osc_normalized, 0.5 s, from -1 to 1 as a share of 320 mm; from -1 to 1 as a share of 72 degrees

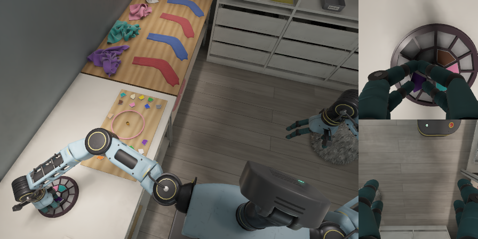R 411 -211 1091, 0 0 -100, 0 100 0, 112, tips 19 -66 131, 19 66 131, -19 66 131, -19 -66 131. L -71 725 838, -8 6 -100, 64 77 0, 0, tips 19 4 129, 19 -6 129, -19 -13 130, -19 14 130. Base. Camera -54 178 1791, 49 12 -86, 28 -96 2

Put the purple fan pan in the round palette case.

[0.000, 0.000, 0.000, 0.000, 0.000, 0.000, -1.00, 0.000, 0.000, 0.000, 0.000, 0.000, 0.000, 0.000, 0.000, 0.000, 0.000, 0.000, 0.000, -0.005, 0.003, -0.029, -0.002, -0.003, 0.005, 1.00, 0.000, 0.000, 0.000, 0.000, 0.000, 0.000, 0.000, 0.000, 0.000, 0.000, 0.000, 0.000, 0.000, 0.000, 0.000]
